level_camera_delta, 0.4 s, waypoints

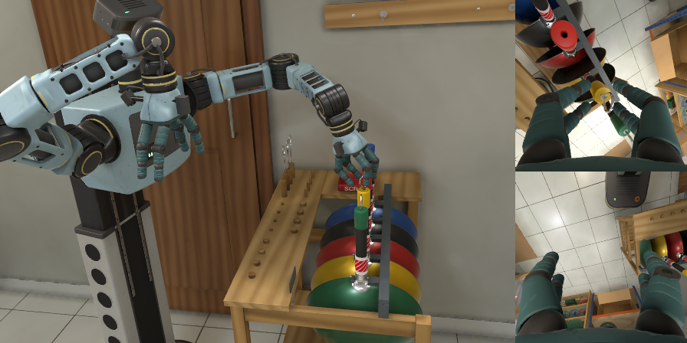R -189 354 888, 0 100 0, 46 0 89, 112, tips 19 -66 131, 19 66 131, -19 66 131, -19 -66 131. L 222 581 1220, 31 95 -8, 69 -28 -67, 29, tips 19 23 131, 19 -21 131, -19 -23 131, -19 24 131. Base. Camera 847, -3 40 91, 100 8 0

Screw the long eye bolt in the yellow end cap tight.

R500500500500500500500t500500500i500500500m500500500r500500500 L480500507498477488503t500500500i500498500m500498500r500500500 B500500500
